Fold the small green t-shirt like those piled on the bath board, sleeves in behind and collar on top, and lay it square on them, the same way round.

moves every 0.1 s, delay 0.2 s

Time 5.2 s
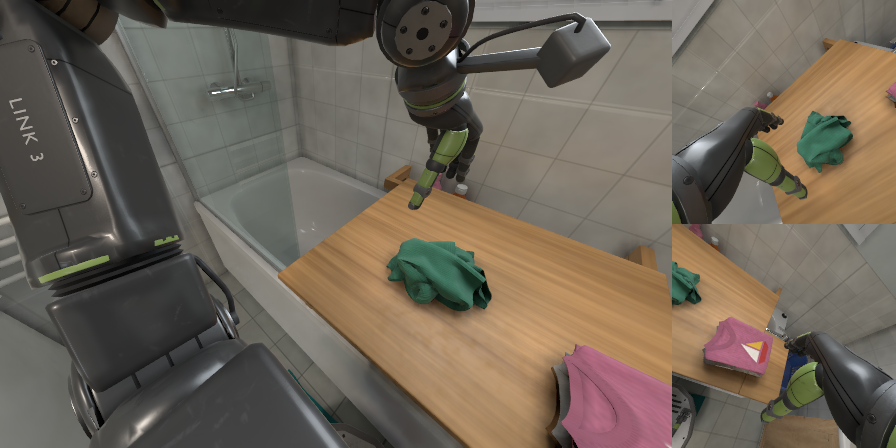C540 R590538226500600500576500565096t515488623i521606624m504606625r487607622l472604602e610531157 L539544325499600501425500434096t515512623i521394624m504394625r487393622l472396602e444490312 E543540

hold
L501500500500501500500
hold
hold
hold
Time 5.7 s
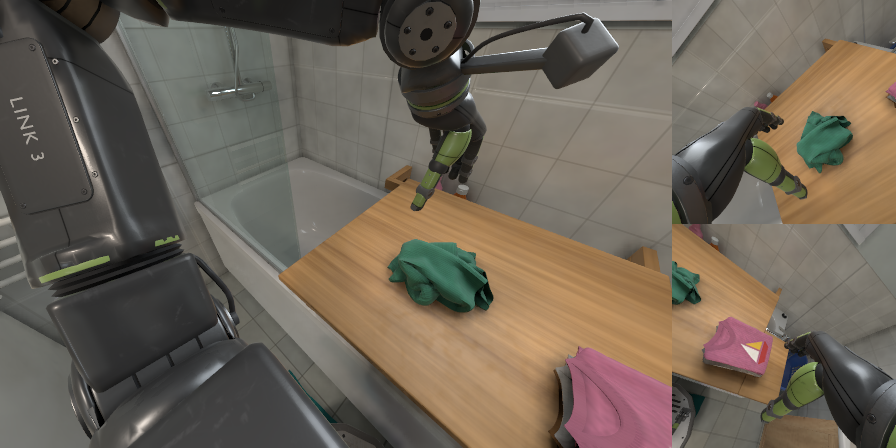C540 R591538225500600500576500565096t515488623i521606624m504606625r487607622l472604602e609532157 L540545324499600501424500435096t515512623i521394624m504394625r487393622l472396602e444489312 E543540

hold
R500500501 L500500501
Re500498497 Le501494501
Re500496495 L500501501e501489502
Re499494494 Le502485502
R499501501e499493493 Le503484502
R499500501e499492493 Le503482502
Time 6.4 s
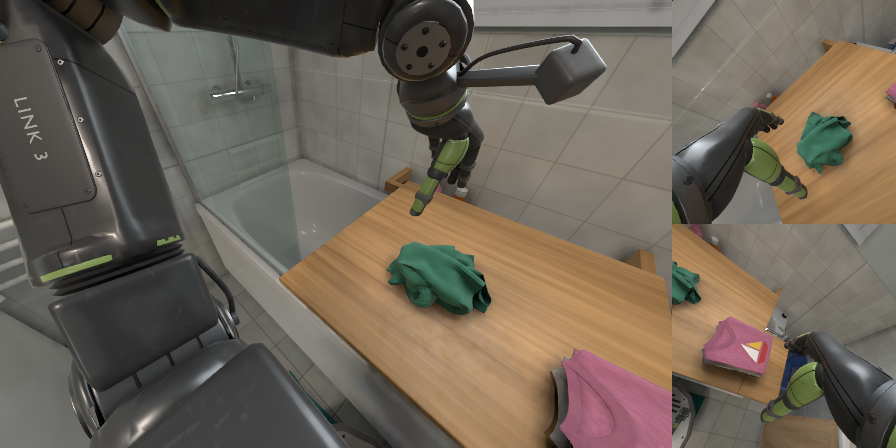C540 R591542225500600500576500565096t515488623i521606624m504606625r487607622l472604602e609534155 L540549324500600501424500435096t515512623i521394624m504394625r487393622l472396602e445490313 E543540

Re498492493 L500500500e504481502
Re498492493 Le504482502
R500499500e498493494 Le504484502
Re499495495 L499499501e503488501
Le502492501
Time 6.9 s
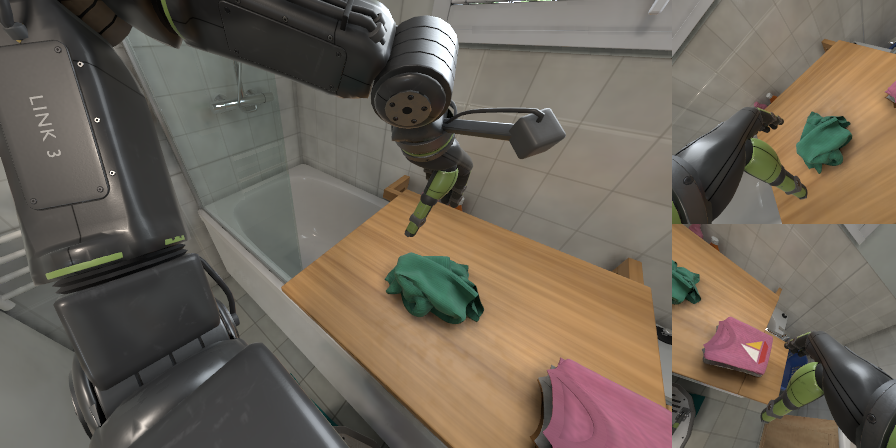C540 R591552225500600500576500565096t515488623i521606624m504606625r487607622l472604602e608540152 L540558324500600501424500435096t515512623i521394624m504394625r487393622l472396602e447490314 E543540

R499499501
hold
hold
hold
hold
E499501
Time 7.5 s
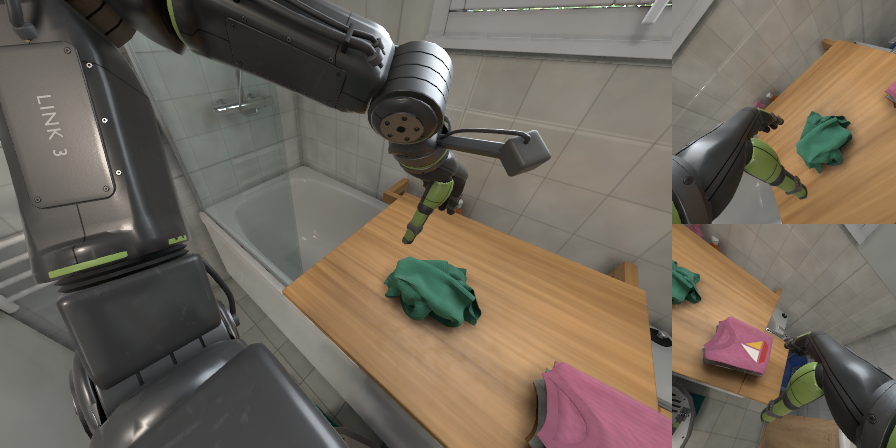C540 R591554225500600500576500565096t515488623i521606624m504606625r487607622l472604602e608541151 L540560324500600501424500435096t515512623i521394624m504394625r487393622l472396602e447490314 E543540

E483506
E455517
E422529
E401537
E399537
E419530
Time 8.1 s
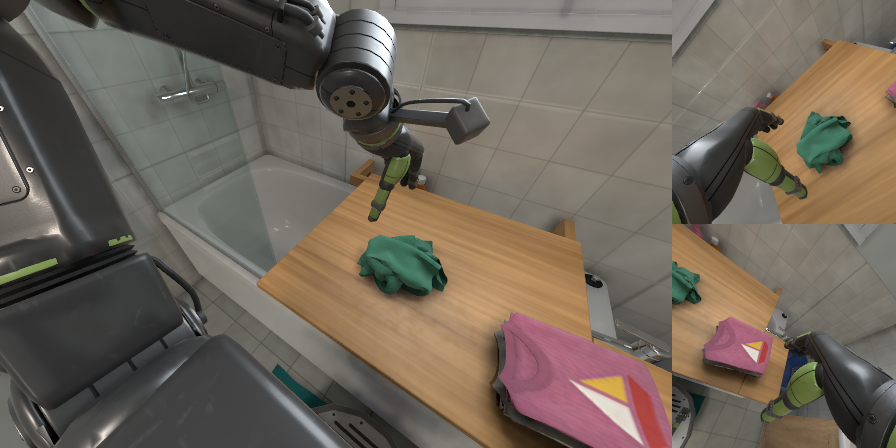C544 R590552245500600500561500579096t515488623i521606624m504606625r487607622l472604602e622539175 L520559331499600501439500421096t515512623i521394624m504394625r487393622l472396602e431488302 E532545

hold
hold
hold
hold
hold
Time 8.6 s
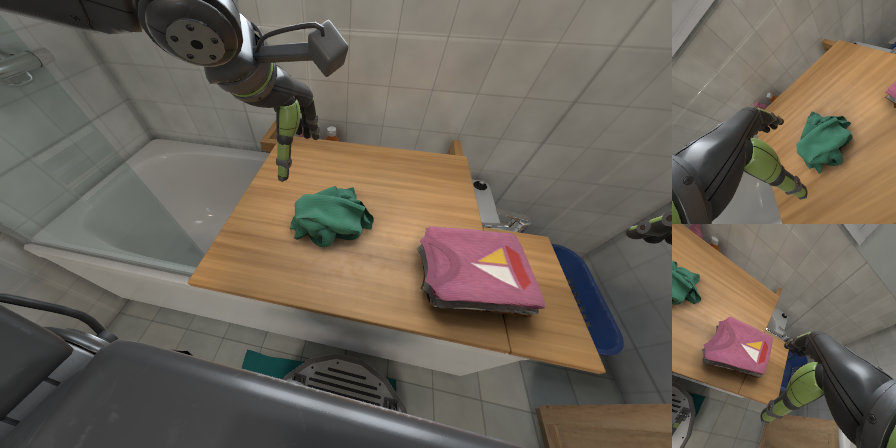C552 R580550275500600500531500595096t515488623i521606624m504606625r487607622l472604602e633537220 L485556333499600501469500405096t515512623i521394624m504394625r487393622l472396602e411486277 E512552

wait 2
R499498500 L500498500
R499493500e500494500 L499494500e500494500
R499486500e500487500 L499487500e500487500
R499480500e500481500 L499480501e500481500
R500475501e500477501 L500475501e500479499
R500474501e500477501 L500475500e500479499
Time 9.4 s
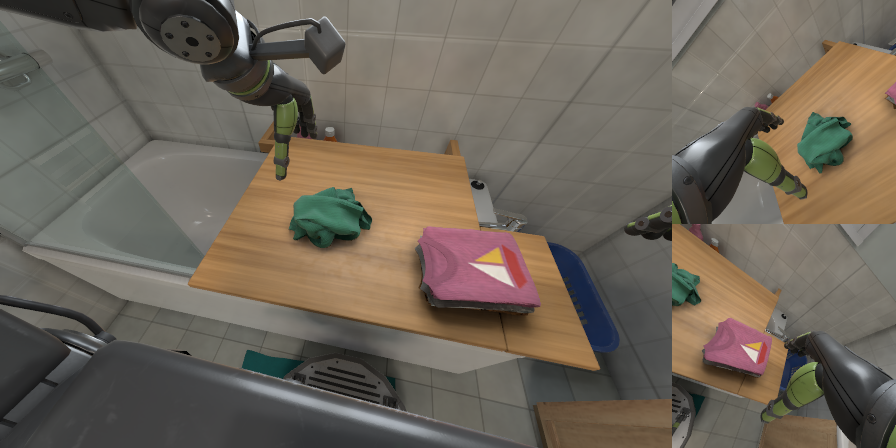C552 R580550275500600500531500595096t515488623i521606624m504606625r487607622l472604602e633536221 L485556333499600501469500405096t515512623i521394624m504394625r487393622l472396602e411486277 E512552

R499478500e500479501 L499478500e500480500
R499479500e500479501 L499478500e500480500
R499478500e500479500 L499478500e500479500
R499479500e500480499 L499480500e500479500
R499479500e500480499 L499480500e500479500
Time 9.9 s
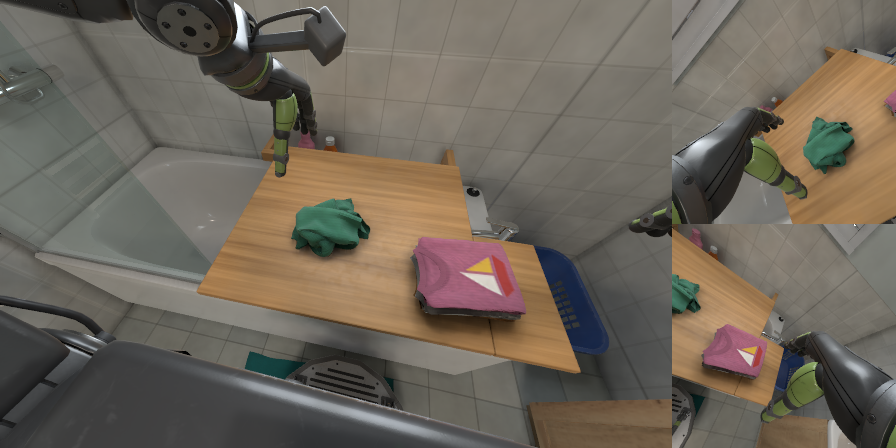C552 R580548275500600500531500595096t515488623i521606624m504606625r487607622l472604602e633535221 L485554333499600501469500405096t515512623i521394624m504394625r487393622l472396602e411485276 E512552

R499480500e500480500 L499480500e500479500
R499479500e500480500 L499479500e500479500
R499480500e500480499 L499480500e501479501
R499485500e500483497 L499485500e501480502
Le501488502
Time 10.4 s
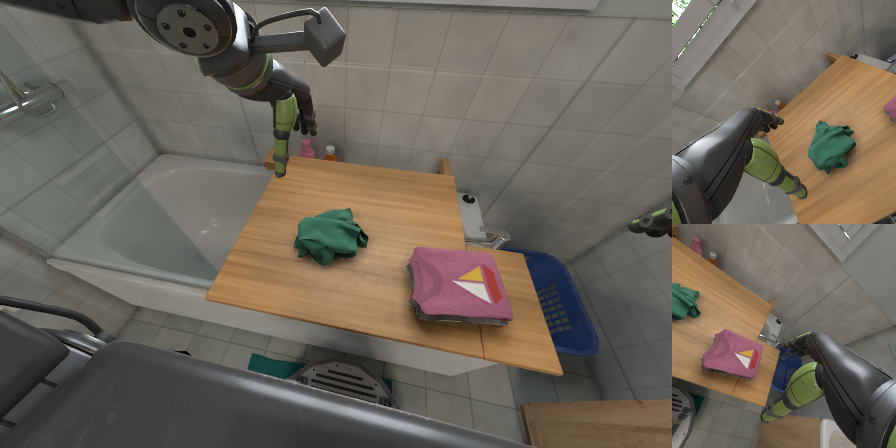C552 R580548275500600500531500595096t515488623i521606624m504606625r487607622l472604602e633535221 L485555333499600501469500405096t515512623i521394624m504394625r487393622l472396602e411485276 E512552

hold
L499500500
hold
hold
R499498500
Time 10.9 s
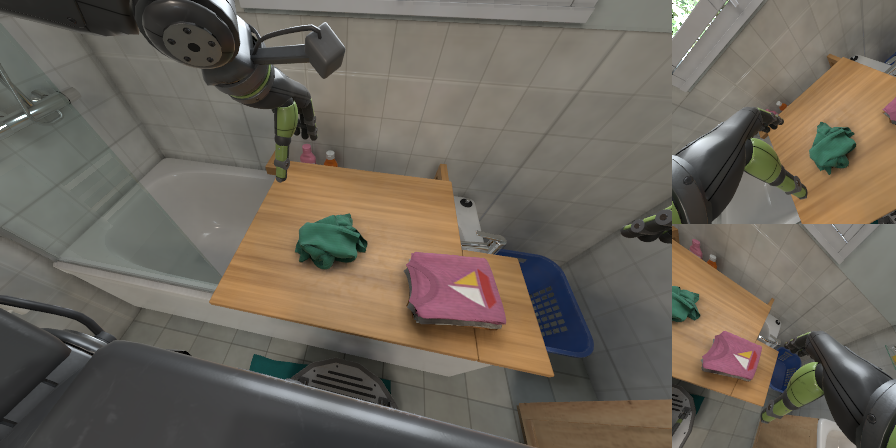C552 R580550275500600500531500595096t515488623i521606624m504606625r487607622l472604602e633537220 L485557333499600501469500405096t515512623i521394624m504394625r487393622l472396602e411486277 E512552

Le492509510
Le485520520
L499500500e483526525
Le485527525
Le487527524
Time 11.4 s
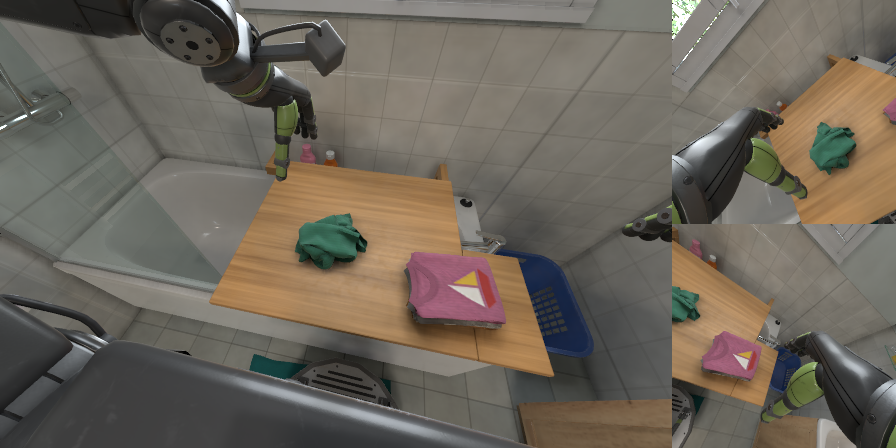C552 R580550275500600500531500595096t515488623i521606624m504606625r487607622l472604602e633537220 L485556333499600501469500405096t515512623i521394624m504394625r487393622l472396602e408490281 E512552

Le490527523
L499500499e492527522
Le495527521
Le497527520
Le499526519
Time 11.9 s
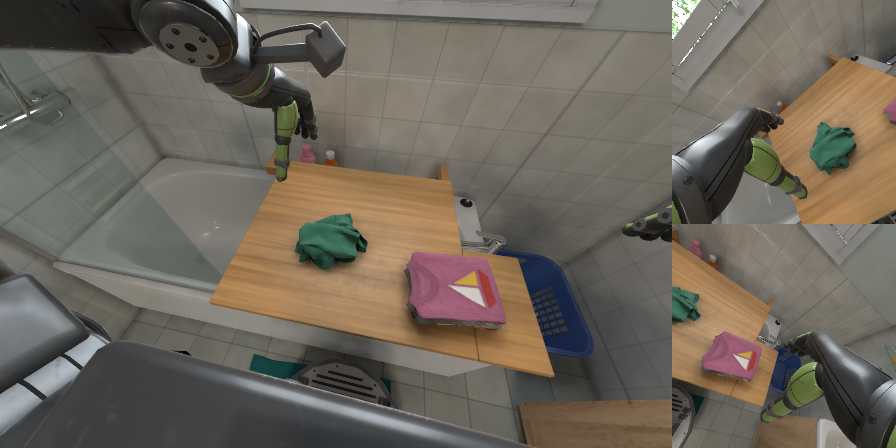C552 R580550275500600500531500595096t515488623i521606624m504606625r487607622l472604602e633537220 L485557333499600501469501405096t515512623i521394624m504394625r487393622l472396602e401507296 E512552

Le500526518
L499499500500500501500e502526518
L499500500e504526518
Le505526517
Le505522514
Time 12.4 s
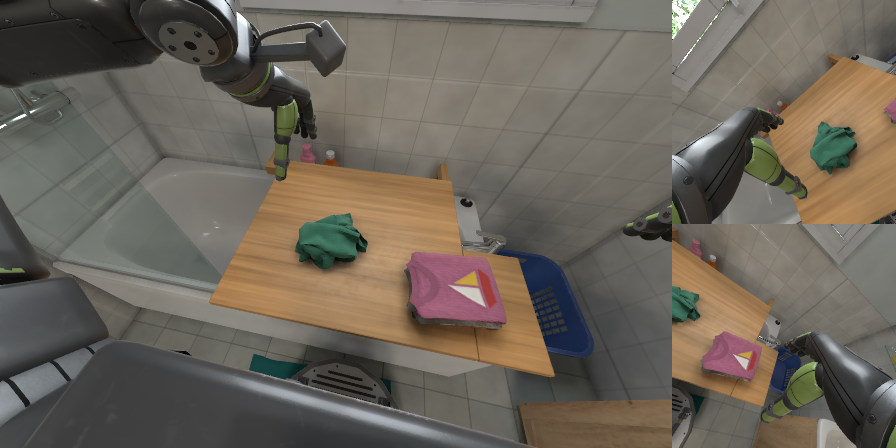C552 R580550275500600500531500595096t515488623i521606624m504606625r487607622l472604602e633537220 L485556333499600501469501405096t515512623i521394624m504394625r487393622l472396602e401521305 E512552

hold
hold
hold
B499499500
B495492498
B487480496
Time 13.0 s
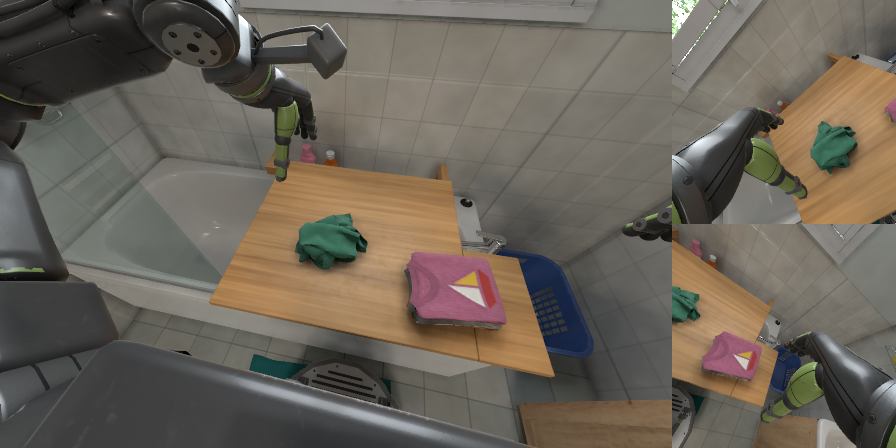C552 R580550275500600500531500595096t515488623i521606624m504606625r487607622l472604602e633537220 L485557333499600501469501405096t515512623i521394624m504394625r487393622l472396602e402527309 E512552

L502498496500500500500 B479467493
B473458492
B471455491
B473458492
B479467493
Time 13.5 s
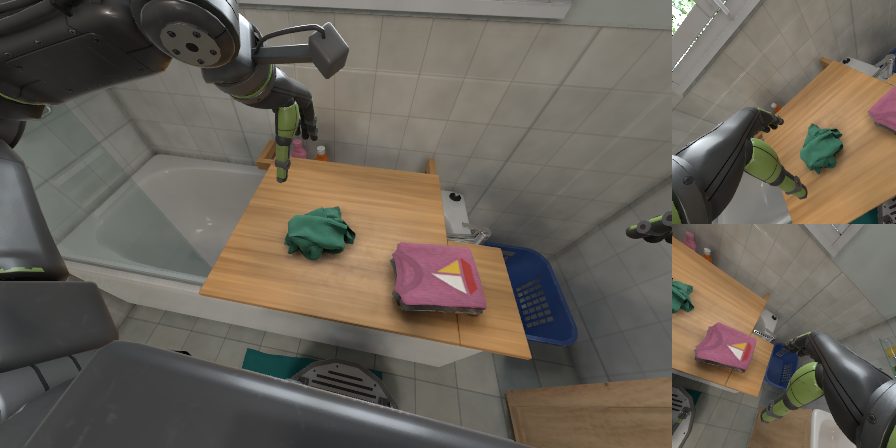C552 R581550274501600500531500595096t515488623i521606624m504606625r487607622l472604602e634537218 L486557332499600500469500405096t515512623i521394624m504394625r487393622l472396602e404526308 E512552

B487480496
hold
hold
hold
hold
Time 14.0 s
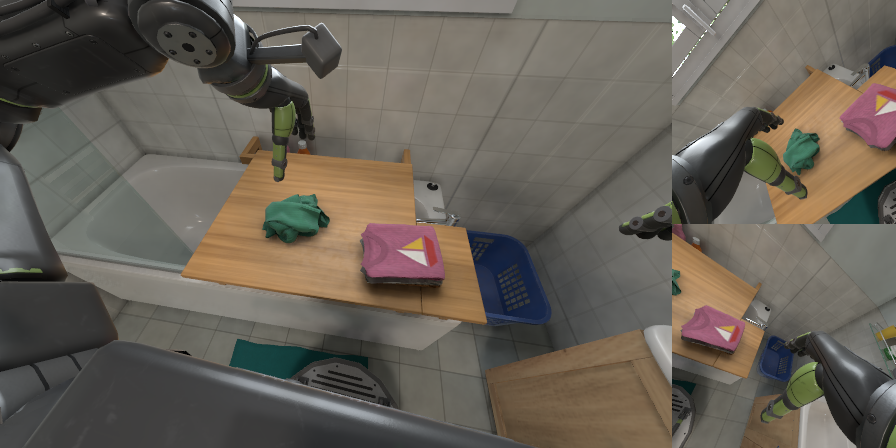C551 R579550276500600500531500595096t515488623i521606624m504606625r487607622l472604602e631536223 L483556334499600501469501405096t515512623i521394624m504394625r487393622l472396602e399527310 E512552

hold
L504497496
hold
hold
hold
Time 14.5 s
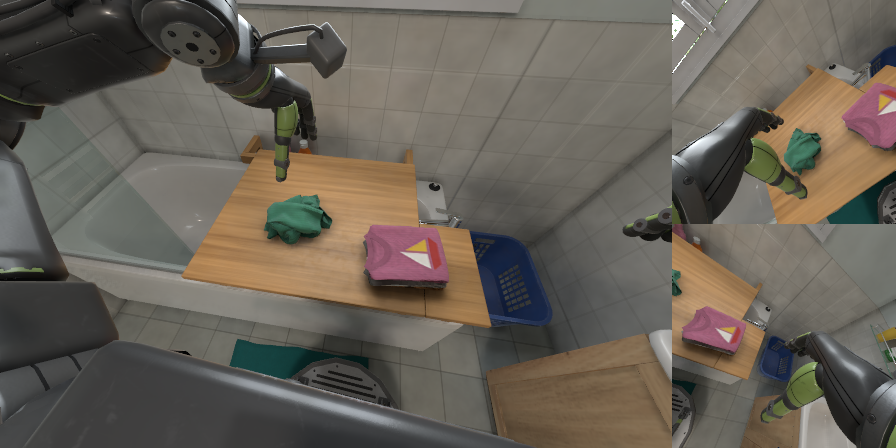C552 R580550275500600500531500595096t515488623i521606624m504606625r487607622l472604602e633537220 L485556333499600501469500405096t515512623i521394624m504394625r487393622l472396602e402527309 E512552

hold
L498499500
L495499501501499501500
L490498503501498502500e495496494
L486498505502497502500e492494491
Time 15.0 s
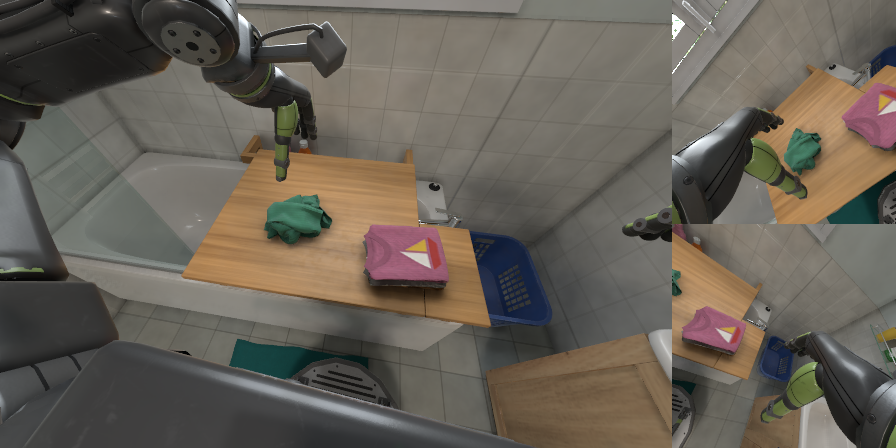C552 R580550275500600500531500595096t515488623i521606624m504606625r487607622l472604602e633537220 L485556334499600501469500405096t515512623i521394624m504394625r487393622l472396602e402527308 E512552

L481498507502496502500e490494489
L477498508502495503500e488494487
L473498509502494504500e486493484
L469498509502494504500e484495482
L465498509502493503500e482497479
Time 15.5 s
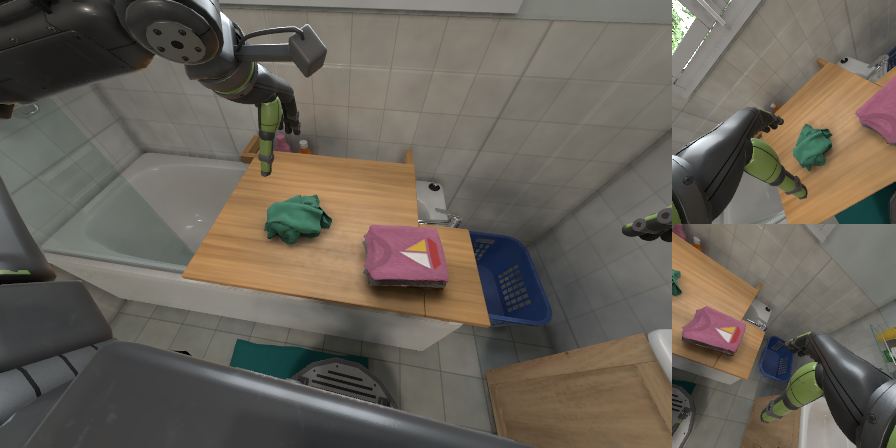C552 R580550275500600500531500595096t515488623i521606624m504606625r487607622l472604602e633537220 L475556337494600504476502403096t515512623i521394624m504394625r487393622l472396602e396523302 E512552

L462499509502492503500e481498477
L459499507501492503500e480500475
L457500506501492502500e479503473
L456503504500492501500e479507472
L456506502499493500500e479511472
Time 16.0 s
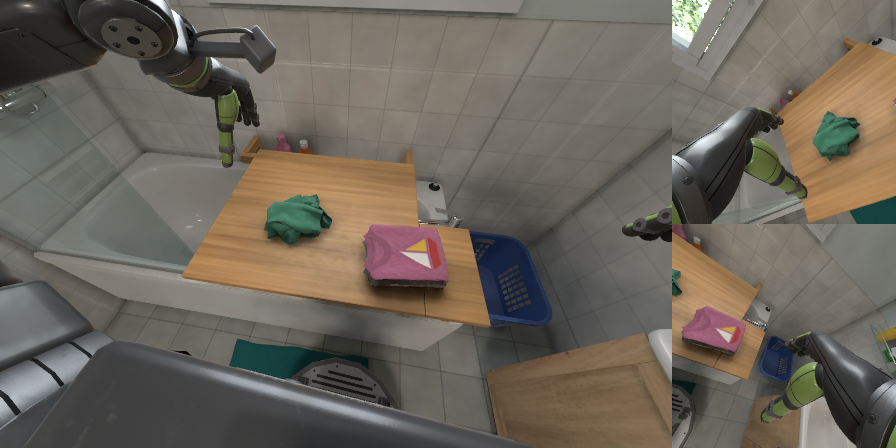C552 R580550275500600500531500595096t515488623i521606624m504606625r487607622l472604602e633537220 L455555343488599505490504401096t515512623i521394624m504394625r487393622l472396602e385523289 E512552

L458509500498493498500e480516473
L461513498498494497500e481520473
L465518497498495496500e484525476
L471521496497497495500e486529479
L479525495496499494500e489533484
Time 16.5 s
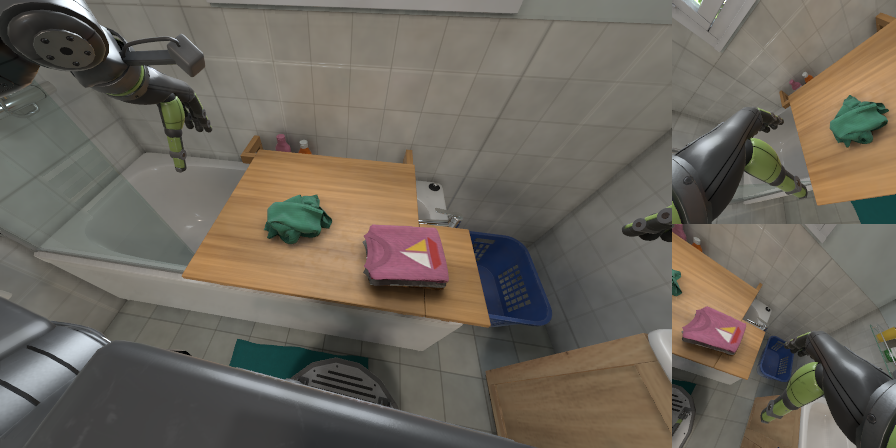C552 R580550275500600500531500595096t515488623i521606624m504606625r487607622l472604602e633537220 L435560343490599502501502400096t515512623i521394624m504394625r487393622l472396602e377530277 E512552

L487527496496501493500e493534488
L496529497496503492500
Re500500500 L505529499496505491500e499538498
L514530500496508491500e502539503
L522526502498511492500e506537509
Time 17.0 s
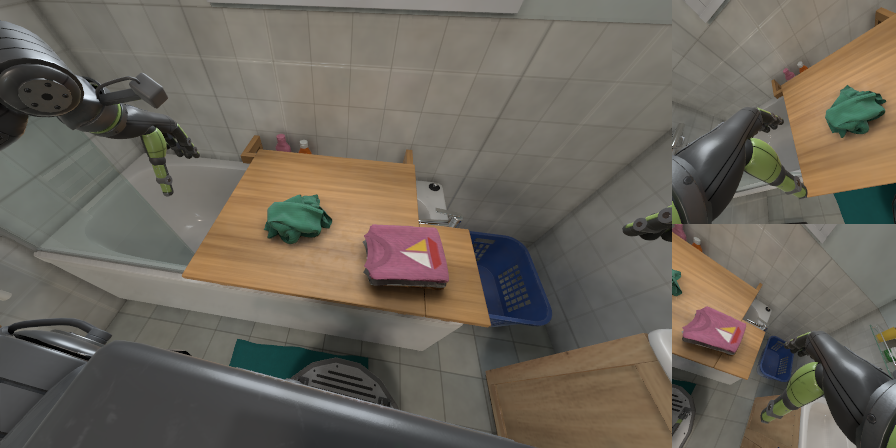C552 R580550275500600500531500595096t515488623i521606624m504606625r487607622l472604602e633537220 L425573341502600495502495400096t515512623i521394624m504394625r487393622l472396602e372548269 E512552

L528523502498512493500e509533514
L532517503499513494500e511529517
L534513504501515496500
L533509504502515498500
L533505504503515499500e514514522
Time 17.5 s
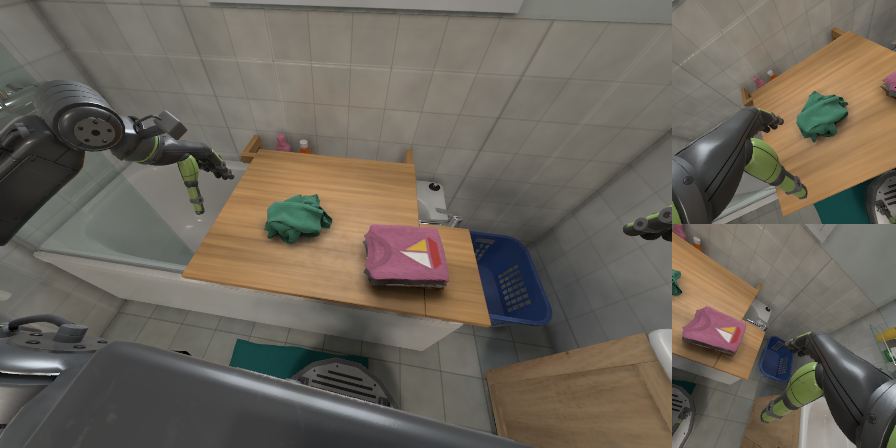C552 R580550275500600500531500595096t515488623i521606624m504606625r487607622l472604602e633537220 L439587342515598488479491403096t515512623i521394624m504394625r487393622l472396602e376569277 E512552

L531502505504515500500e513508521
L529500504504515501500e513504521
L528498503504514502500e513502521
L526497503505513502500e512500519
L523496502505512503500e512499518
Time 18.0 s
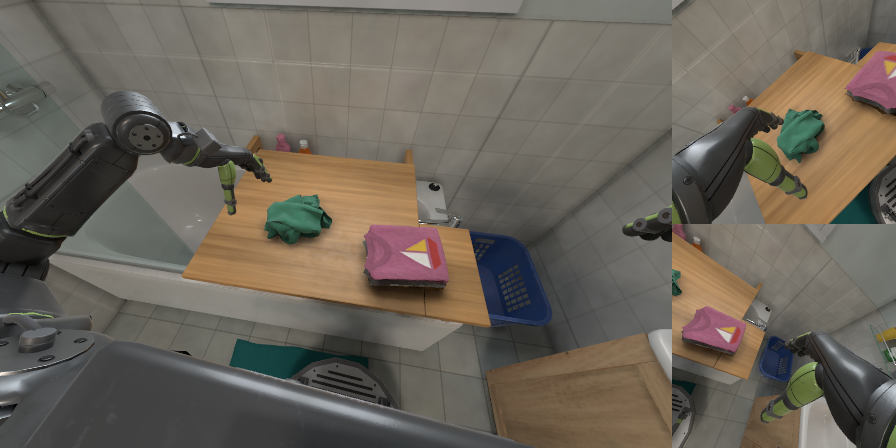C552 R580550275500600500531500595096t515488623i521606624m504606625r487607622l472604602e633537220 L455590345511599490452496412096t515512623i521394624m504394625r487393622l472396602e384574289 E512552

L521496502504511503500e511497517
L518496501504510503500e510495515
L515497501504509503500e508495512
L514497500504508503500e506496510
L511497500503506502500e505496508
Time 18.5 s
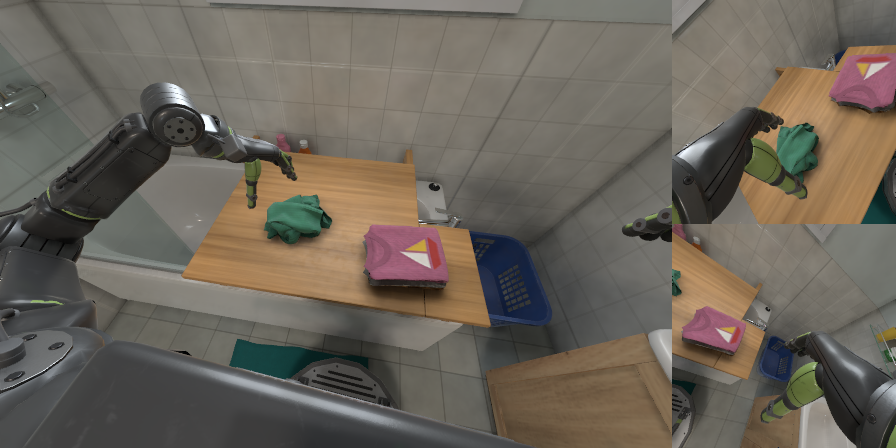C552 R580550275500600500531500595096t515488623i521606624m504606625r487607622l472604602e633537220 L466588346504600496435499424096t515512623i521394624m504394625r487393622l472396602e389572297 E512552

L508497500502505501500e506498507
L505497500501503501500e504498505
L503498499501502501500e502498503
hold
hold
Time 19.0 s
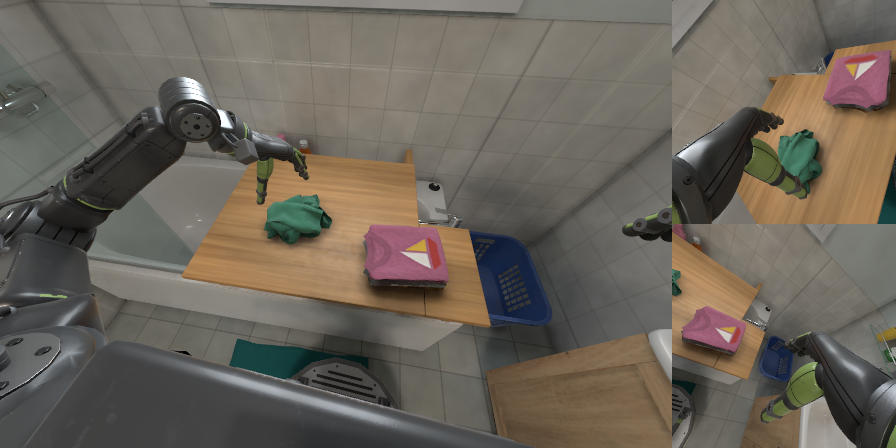C552 R580550275500600500531500595096t515488623i521606624m504606625r487607622l472604602e633537220 L471587347500600499428500430096t515512623i521394624m504394625r487393622l472396602e392571301 E512552

hold
hold
hold
L499499499
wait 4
R500498502
R500497507500499499500
R499497513500498497500
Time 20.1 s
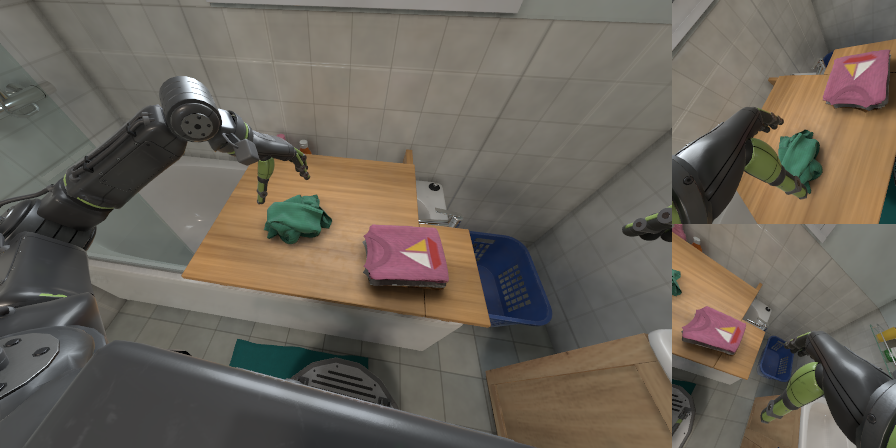C552 R580550275500600500531500595096t515488623i521606624m504606625r487607622l472604602e633537220 L471587347500600500428500431096t515512623i521394624m504394625r487393622l472396602e392571300 E512552

R497496519500497496500
R496495525501496496500e499492523
R495497530501495496500e497494530
R492499536501493495500e496495535 L500499499
R489501541501492495500e494497540
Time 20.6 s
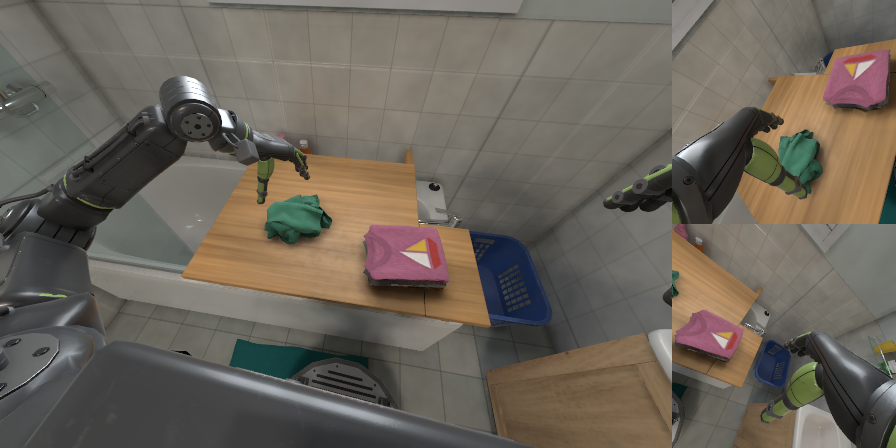C552 R579548285506600500526498597096t515488623i521606624m504606625r487607622l472604602e633533227 L471587347500600500428500431096t515512623i521394624m504394625r487393622l472396602e392571300 E512552

R485504544501492496500e491501545
R481509547501491497500e489508548
R478515549501490498500e486514548
R474520549501490499500e483521549
R470525547501491499500e479528550
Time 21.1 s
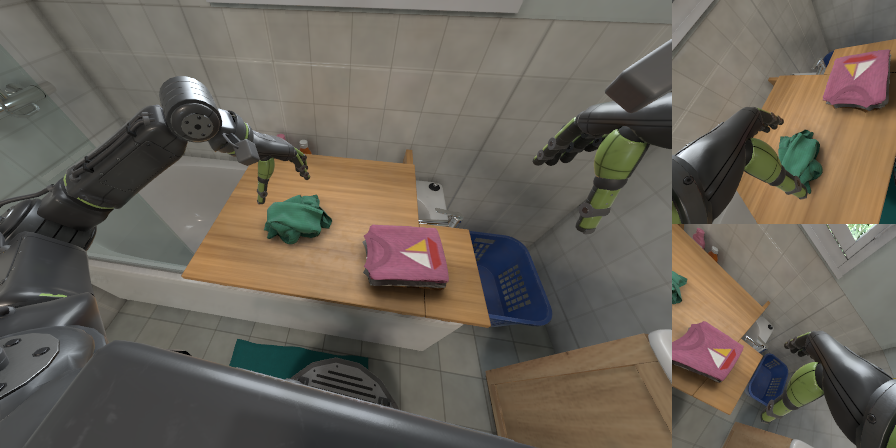C552 R572551309512599502511497599096t515488623i521606624m504606625r487607622l472604602e628533250 L471587347500600500428500431096t515512623i521394624m504394625r487393622l472396602e392571300 E512552

R467530545501491501500e477536546
R466534541501492502500e475541541
R465537536501493503500e472545535
R465538531500493503500e470546529
R466539525499494503500e471545522
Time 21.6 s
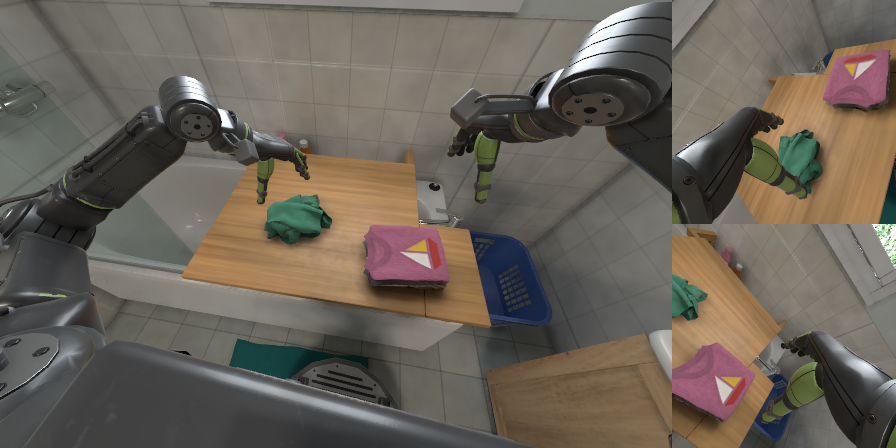C552 R553569335510599504493497600096t515488623i521606624m504606625r487607622l472604602e614553278 L471587346500600500428500431096t515512623i521394624m504394625r487393622l472396602e392571300 E512552

R468537520499496504500e471543516
R470536515500497504500e472541511
R474532511499498503500e474537507
R478528508499498503500e477531503
R483522505e481525501
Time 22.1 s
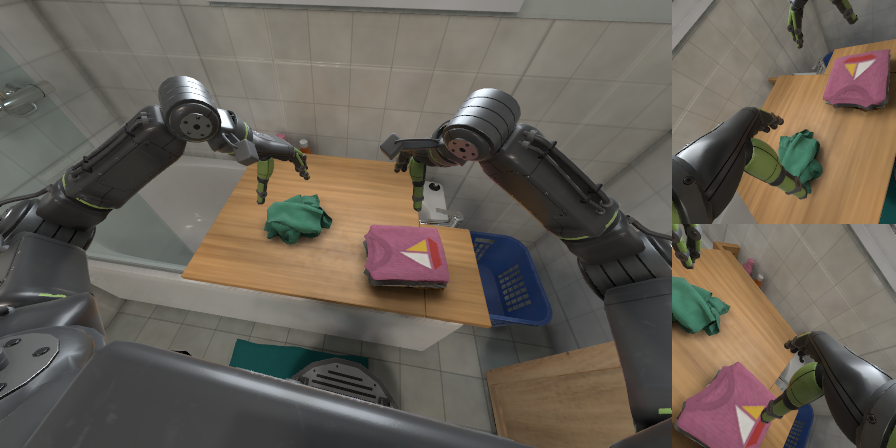C552 R537587345504600502486499599096t515488623i521606624m504606625r487607622l472604602e601571286 L471587346500600500428500431096t515512623i521394624m504394625r487393622l472396602e392570300 E512552

R487517502500499502500e487519499
R492510500e490512500
R497504500
hold
R501499498499500500500
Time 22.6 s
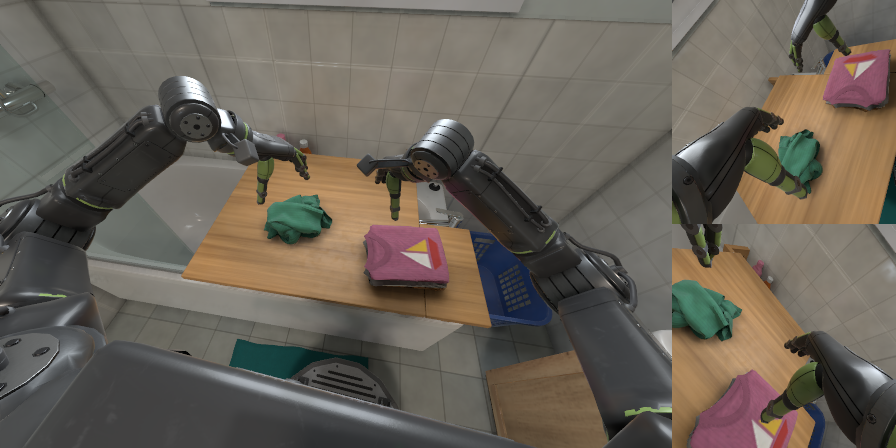C552 R529597348500600500484500599096t515488623i521606624m504606625r487607622l472604602e592583287 L471587346500600500428500431096t515512623i521394624m504394625r487393622l472396602e392570300 E512552

R501499498
hold
Le503506501
Le509517502
Le515525504
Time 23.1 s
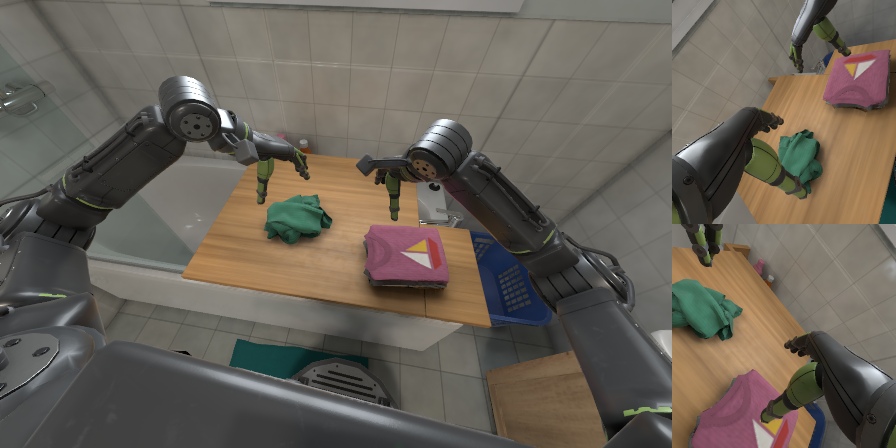C552 R529597348500600500484501599096t515488623i521606624m504606625r487607622l472604602e592584287 L471587346500600500428500431096t515512623i521394624m504394625r487393622l472396602e392571300 E512552

Le519528504
Le522529504
Le524529504
Le527528504
Le529526504
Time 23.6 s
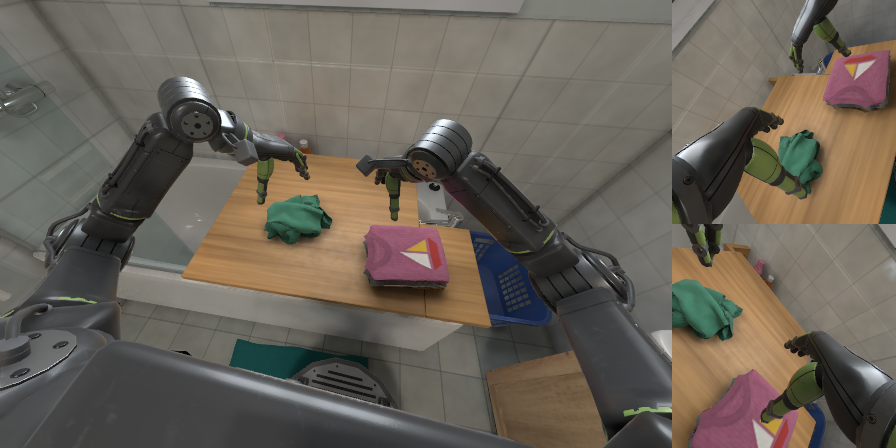C552 R529597348500600500484500599096t515488623i521606624m504606625r487607622l472604602e592584287 L471587346500600500428500431096t515512623i521394624m504394625r487393622l472396602e400583301 E512552

Le522517503
hold
L501498499
hold
hold
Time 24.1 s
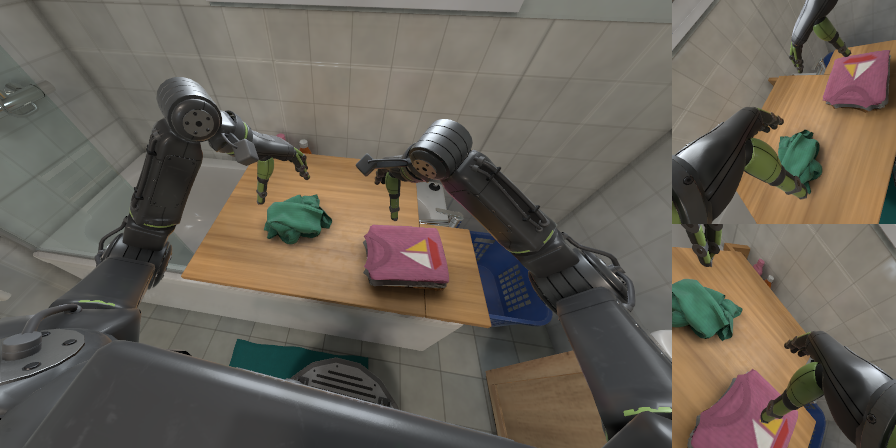C552 R529597348500600500484500599096t515488623i521606624m504606625r487607622l472604602e592584287 L471587346500600500428500430096t515512623i521394624m504394625r487393622l472396602e410593302 E512552

hold
B507501506
B519504516
B532507526
L500502505 B538508530
B536508529
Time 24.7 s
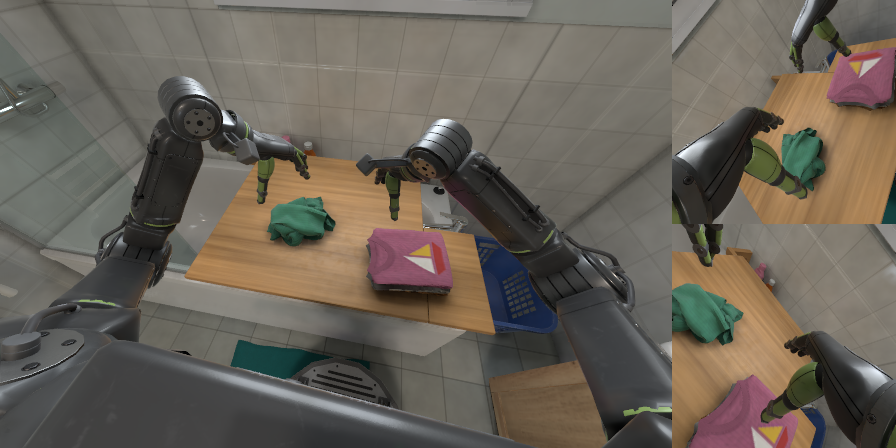C551 R529597349500600500484500599096t515488623i521606624m504606625r487607622l472604602e592584287 L471586347500600501428500430096t515512623i521394624m504394625r487393622l472396602e411593304 E512552

B525506521
B511502509
hold
hold
hold
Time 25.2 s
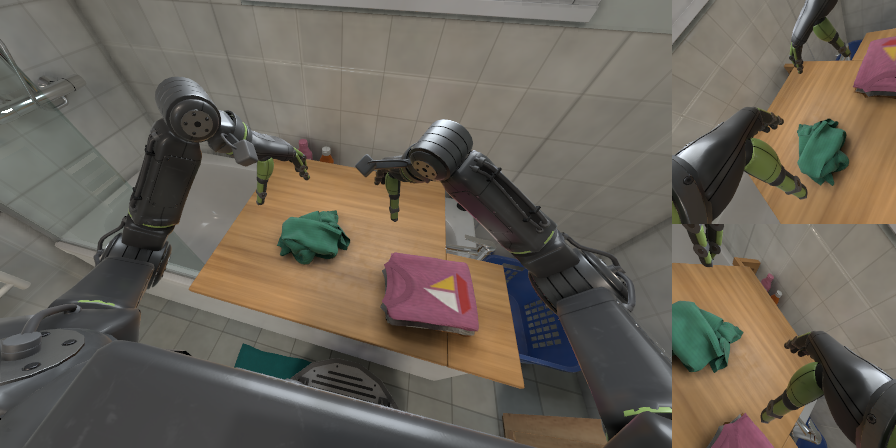C552 R529598346501600499484501599096t515488623i521606624m504606625r487607622l472604602e592583284 L471587344500600499428500431096t515512623i521394624m504394625r487393622l472396602e411593300 E512552

hold
hold
hold
hold
hold
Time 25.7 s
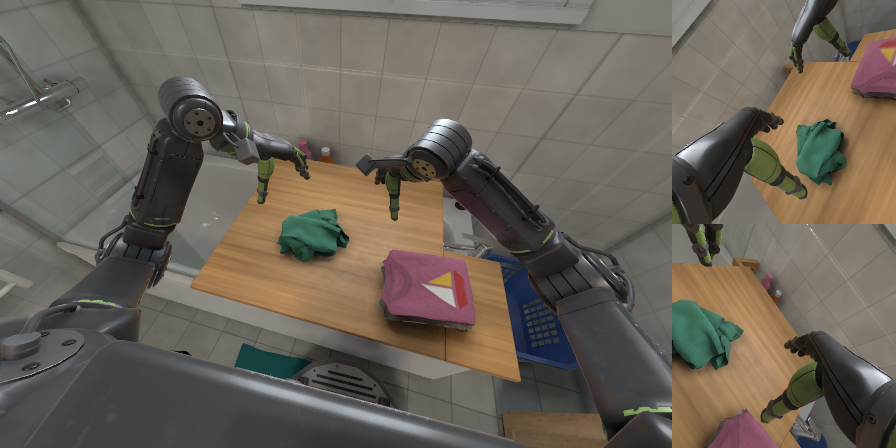C552 R529598348500600499484501599096t515488623i521606624m504606625r487607622l472604602e592584286 L471587346500600500428500430096t515512623i521394624m504394625r487393622l472396602e411593302 E512552

hold
R496500503500498500500 Le497498500
R490502507500496500500t500501500i500499500r500499500 Le494495500
R483505511500493500500m500499500 L499499499
R479507514500490500500r500499500l500499501 L497499499500499500500e491494498
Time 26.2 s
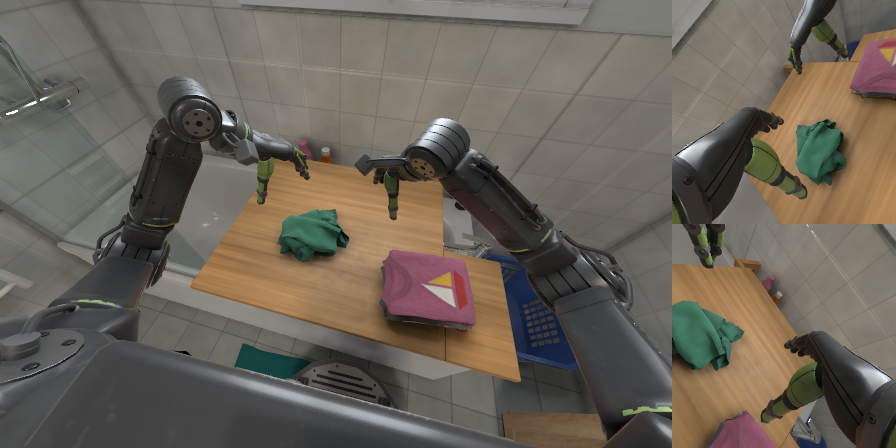C552 R528597349500600499482501598096t515488623i521606624m504606625r487607622l472604602e591584287 L471587346500600500428500431096t515512623i521394624m504394625r487393622l472396602e410593303 E512552

R475510517501488500500m500498500 L496499498e487493496
R473512519501487501500t500501501i500499501m500498500r500499500 L494499498500499500500e488493495
R474515518501486501500 L493500498e491497495
R476517517501486501500t500502501m500498500r500498500l500499501 L493500499500499500500e492499495
R478520516500486500500m500499500 L492500499
